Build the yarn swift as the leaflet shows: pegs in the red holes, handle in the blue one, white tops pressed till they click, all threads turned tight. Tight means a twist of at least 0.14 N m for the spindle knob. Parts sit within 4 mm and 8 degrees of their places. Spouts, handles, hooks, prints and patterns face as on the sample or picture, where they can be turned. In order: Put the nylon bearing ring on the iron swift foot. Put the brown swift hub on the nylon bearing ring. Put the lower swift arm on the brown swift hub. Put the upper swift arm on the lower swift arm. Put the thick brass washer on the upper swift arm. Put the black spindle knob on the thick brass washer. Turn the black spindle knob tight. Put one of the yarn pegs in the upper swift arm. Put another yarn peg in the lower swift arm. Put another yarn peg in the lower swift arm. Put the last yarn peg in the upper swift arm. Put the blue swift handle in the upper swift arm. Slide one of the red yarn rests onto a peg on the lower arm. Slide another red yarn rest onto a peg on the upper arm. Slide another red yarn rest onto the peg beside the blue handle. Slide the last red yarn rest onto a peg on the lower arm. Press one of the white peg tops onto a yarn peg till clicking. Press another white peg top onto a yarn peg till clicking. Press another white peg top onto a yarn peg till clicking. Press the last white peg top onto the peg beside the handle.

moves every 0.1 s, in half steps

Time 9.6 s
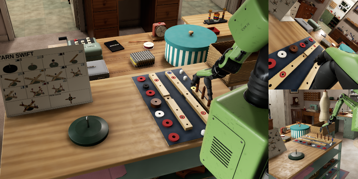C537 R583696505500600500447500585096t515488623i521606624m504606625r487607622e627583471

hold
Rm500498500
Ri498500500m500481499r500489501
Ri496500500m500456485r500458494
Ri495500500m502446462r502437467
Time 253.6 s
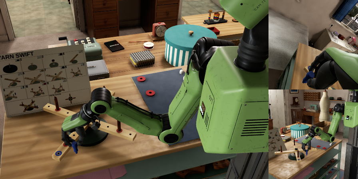C537 R453699428500600500400500509012t515534624i524564625m506557624r490543556e539688437

R435500513500504500500
R425500515500506500500i498491497m500499500
R433498514500506500500t502511497i498490497
R448498513t502512496m500498500
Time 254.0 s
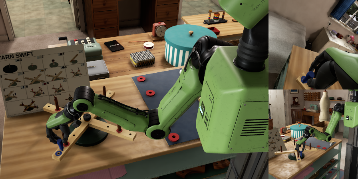C537 R438699431500600500401500513012t515534624i524564625m506557624r490543556e527683437

R473500508
hold
hold
hold
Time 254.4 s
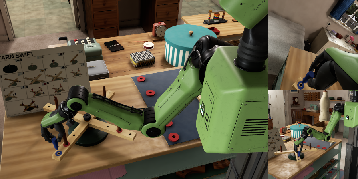C537 R435699432500600500401500513011t515534624i524564625m506557625r490543556e525682438

R502510502497504504500
R503522507495508505500
R505526509495510505500
R503524508495508505500
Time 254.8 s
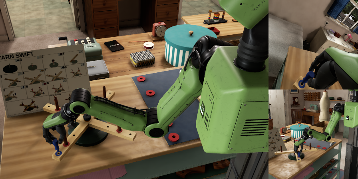C537 R435703433497600498402497518011t515534624i524564625m506557625r490543556e528683439

R501520504
R502516502
R498514498502498500500
R498516498504494499500
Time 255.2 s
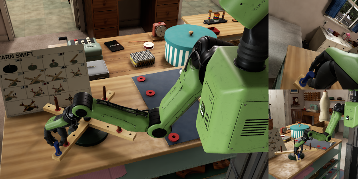C537 R435707433496600497402496519011t515534624i524564625m506557625r490543556e530684439

R499518496507490497500
R499516496507490497500
R499510496
hold
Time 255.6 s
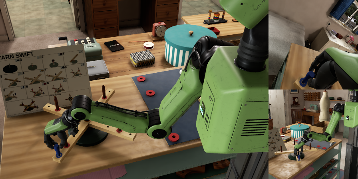C537 R435710433497600500401497513011t515534624i524564625m506557625r490543556e530684438

R500504500
hold
R500506500t503515495i498487496m500497498
R500512500500498500500t504525490i498482494m500492496
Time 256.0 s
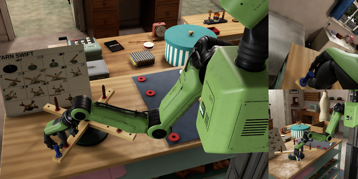C537 R435710433497600500401497513011t515534624i524564625m506557624r490543556e530684438

R500518500502498498500t504529487i497480493m500490495
R500522500t505529487i496479492
R500526500500498498500i495477491m500495498
R502530500i496474490m500499501
